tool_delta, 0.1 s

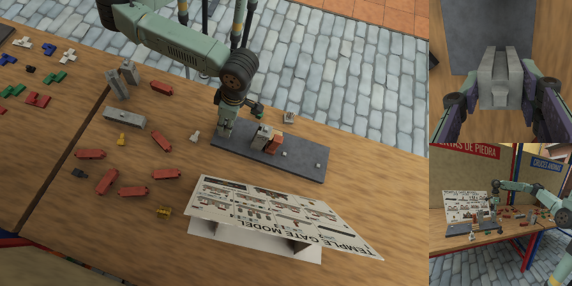R 70 638 325, -1 100 1, -34 0 -94, 39. Base. Camera 761, 4 93 36, 100 -5 0

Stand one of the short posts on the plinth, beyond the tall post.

R500501500500500500492
